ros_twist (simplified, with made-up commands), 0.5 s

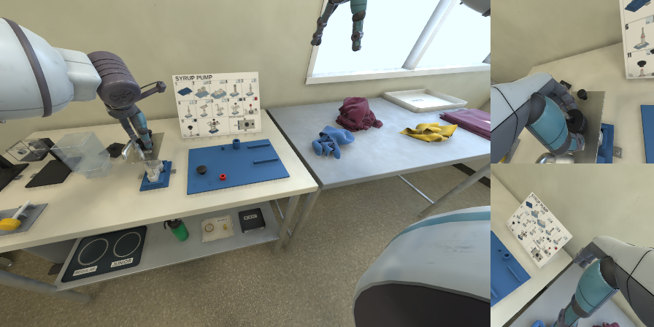R 600 -619 412, 0 0 -100, 100 0 0, 119, tips 21 -14 152, 30 130 154, 6 130 155. L 820 3 146, 0 -1 -100, -96 -29 1, 49, tips 22 -23 153, 34 -91 155, 9 -92 154. Base. Camera 220 -43 479, 62 -40 -68, -54 -84 0

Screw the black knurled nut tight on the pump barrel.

right_twist: {linear: {x: 0.000, y: 0.000, z: 0.000}, angular: {x: 0.00, y: 0.00, z: 0.00}}
right_gripper: {position: 0.119}
right_thumb: {thumb_x: 0.000, thumb_y: 0.000, thumb_z: 0.000}
right_index: {index_x: 0.000, index_y: 0.000, index_z: 0.000}
right_middle: {middle_x: 0.000, middle_y: 0.000, middle_z: 0.000}
left_twist: {linear: {x: 0.001, y: -0.002, z: 0.001}, angular: {x: 0.01, y: 0.00, z: 1.97}}
left_gripper: {position: 0.055}
left_thumb: {thumb_x: 0.001, thumb_y: 0.006, thumb_z: 0.001}
left_index: {index_x: 0.000, index_y: -0.006, index_z: 0.000}
left_middle: {middle_x: 0.000, middle_y: -0.005, middle_z: 0.000}
cmd_vel: {linear: {x: 0.000, y: 0.000}, angular: {z: 0.000}}
